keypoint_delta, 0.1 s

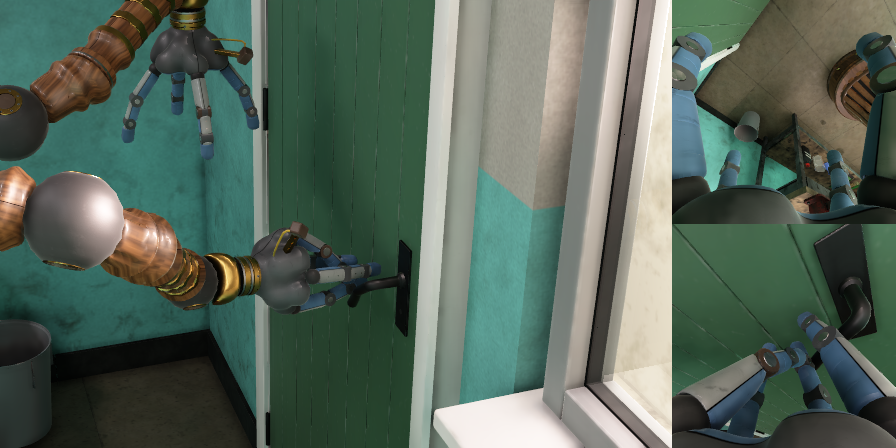R 44 820 1575, 85 14 50, 1 96 -29, 0, tips 0 24 163, 32 5 190, -3 28 188, -32 4 189. L -236 688 1822, 0 100 0, 34 0 -94, 195, tips 0 110 179, 110 0 179, 0 -110 179, -110 0 179. Camera 1833, 1 43 90, 100 -2 0

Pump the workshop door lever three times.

R506511493501500499501500499t500500500i500500500m501507501r500500501 L499501502
